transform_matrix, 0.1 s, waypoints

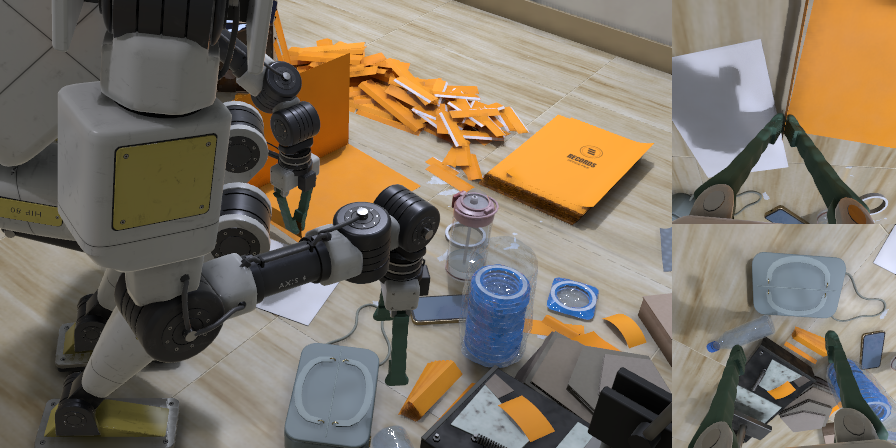R 459 -125 206, -1 0 -100, 0 100 0, 124. L 342 385 51, 0 0 -100, 76 64 1, 0. Camera 251 -1063 1177, 10 79 -61, 99 -9 3
right matrix: -1.000 0.001 -0.006 0.459 0.001 1.000 0.002 -0.125 0.006 0.002 -1.000 0.206; gripper: 0.124
left matrix: -0.644 0.765 0.004 0.342 0.765 0.644 0.003 0.385 0.000 0.006 -1.000 0.051; gripper: 0.000

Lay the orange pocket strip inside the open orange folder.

right matrix: -1.000 0.000 0.000 0.460 0.000 1.000 0.000 -0.125 0.000 0.000 -1.000 0.206
left matrix: -0.620 0.785 -0.001 0.343 0.785 0.620 0.003 0.401 0.003 0.001 -1.000 0.049
